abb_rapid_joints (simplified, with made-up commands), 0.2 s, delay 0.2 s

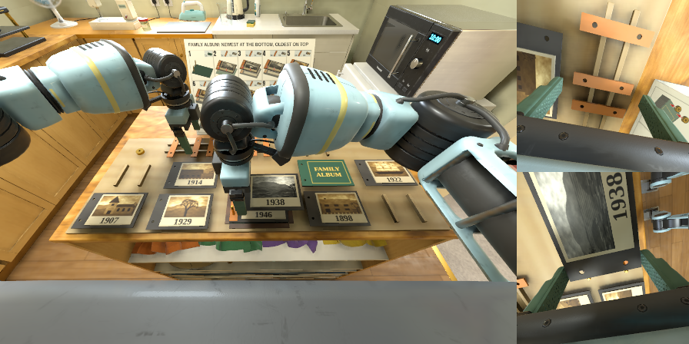R joints 114 7 -83 101 -89 98 4, 401 37 92, -1 -3 -100, -100 -1 1, 99. L joints 123 29 -103 71 -81 83 -49, 618 215 62, 0 0 -100, 100 1 0, 106. Torso joints 416. Base. Head 0 52. Camera 184 0 436, 62 0 -79, 0 -100 0
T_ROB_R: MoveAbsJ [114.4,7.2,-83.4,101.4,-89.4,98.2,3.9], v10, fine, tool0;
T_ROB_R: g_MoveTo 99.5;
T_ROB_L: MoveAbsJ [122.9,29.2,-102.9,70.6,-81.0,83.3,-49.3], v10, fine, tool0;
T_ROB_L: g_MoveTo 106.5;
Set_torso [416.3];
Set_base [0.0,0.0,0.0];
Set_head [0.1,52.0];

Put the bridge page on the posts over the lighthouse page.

T_ROB_R: MoveAbsJ [114.5,3.2,-83.7,97.5,-90.0,97.8,3.9], v80, fine, tool0;
T_ROB_R: g_MoveTo 93.5;
T_ROB_L: MoveAbsJ [122.9,29.2,-102.9,70.4,-81.2,83.1,-49.3], v10, fine, tool0;
Set_base [-0.1,0.1,0.0];
Set_head [-0.1,51.9];
